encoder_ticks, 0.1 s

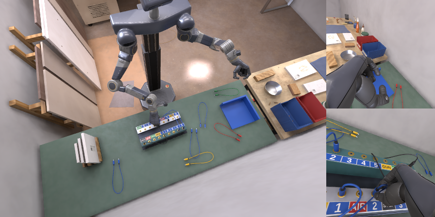R joints 46 51 -91 89 15 -64 79, 572 -157 938, 14 18 -97, 92 -38 6, 1, tips 14 35 125, 16 57 127, 6 44 68, -10 41 60, -22 40 55. L joints 68 69 -50 105 33 -87 98, 561 429 1278, 73 -23 -64, -30 -95 0, 14, tips 17 -26 106, 18 -67 108, 6 -43 74, -10 -41 66, -22 -39 59. Torso joints 694. Base. Camera 875 -243 2131, -32 13 -94, 34 94 1
2570,2625,1010,3064,2218,1319,2952,1,14,35,125,16,57,127,6,44,68,-10,41,60,-22,40,55,2816,2837,1482,3238,2427,1061,3162,14,17,-26,106,18,-67,108,6,-43,74,-10,-41,66,-22,-39,59,694,0,0,2048

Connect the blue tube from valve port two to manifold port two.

2569,2630,1020,3074,2229,1310,2948,0,15,40,124,17,49,125,6,44,69,-10,41,62,-21,40,56,2819,2836,1483,3240,2428,1061,3160,14,17,-26,106,18,-67,108,6,-43,74,-10,-41,66,-21,-39,59,694,0,0,2048
